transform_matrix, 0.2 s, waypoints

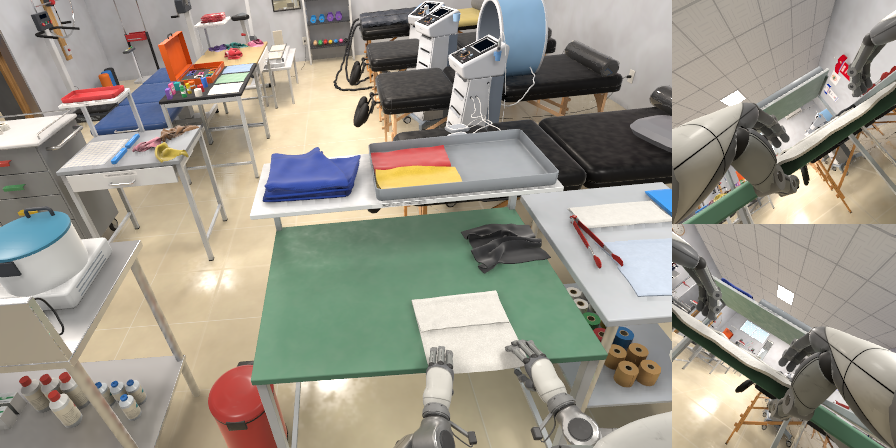R 576 -14 1, 83 16 -53, 52 10 85, 53, tips 13 15 134, 25 85 135, 7 85 136, -11 86 132. L 586 176 2, 81 -25 -53, -51 15 -85, 53, tips 13 -16 134, 25 -85 135, 6 -85 135, -11 -86 131. Base. Camera -148 423 1028, 82 0 -57, -7 -99 -10
right matrix: -0.193 0.521 0.832 0.576 0.981 0.103 0.163 -0.014 0.000 0.848 -0.531 0.001; gripper: 0.053; thumb: 0.013 0.015 0.134; index: 0.025 0.085 0.135; middle: 0.007 0.085 0.136; ring: -0.011 0.086 0.132
left matrix: -0.293 -0.509 0.809 0.586 -0.956 0.153 -0.250 0.176 0.003 -0.847 -0.532 0.002; gripper: 0.053; thumb: 0.013 -0.016 0.134; index: 0.025 -0.085 0.135; middle: 0.006 -0.085 0.135; ring: -0.011 -0.086 0.131
base: 0.000 0.000 0.000

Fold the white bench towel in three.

right matrix: -0.193 0.520 0.832 0.575 0.981 0.102 0.164 -0.015 0.000 0.848 -0.530 0.002; gripper: 0.045; thumb: 0.014 0.019 0.134; index: 0.025 0.080 0.135; middle: 0.007 0.079 0.136; ring: -0.011 0.081 0.132
left matrix: -0.293 -0.508 0.810 0.585 -0.956 0.153 -0.250 0.176 0.003 -0.847 -0.531 0.004; gripper: 0.045; thumb: 0.014 -0.020 0.134; index: 0.025 -0.080 0.135; middle: 0.006 -0.080 0.135; ring: -0.011 -0.081 0.131
base: -0.001 0.000 0.000
